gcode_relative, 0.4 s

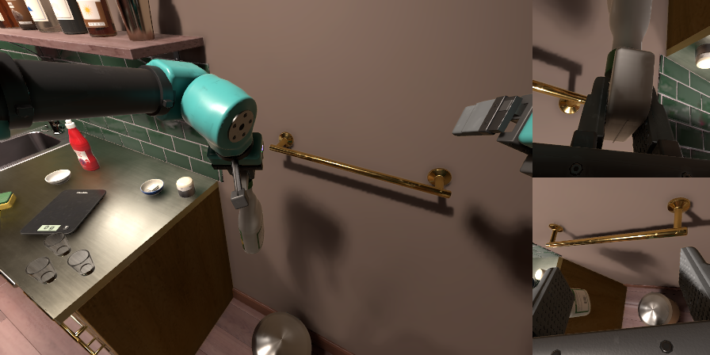R 329 -322 464, 88 -9 -47, -26 -91 -32, 94. L 494 26 313, 51 -11 -86, 13 99 -5, 24. Camera 58 -4 607, 81 -3 -59, -4 -100 0

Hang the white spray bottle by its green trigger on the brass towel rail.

T2 G91 G1 X-37.8 Y-89.5 Z0.5 A1.1 B-0.9 C-12.2 S17.9
